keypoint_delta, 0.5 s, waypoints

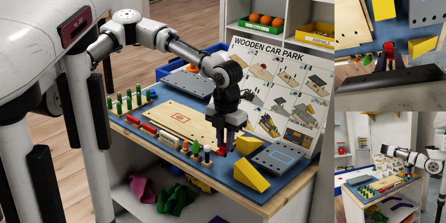R 139 667 981, 0 100 0, 73 0 -69, 21. Base. Camera 757, -2 49 87, 100 4 0

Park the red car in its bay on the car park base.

R480459545522501490479501509
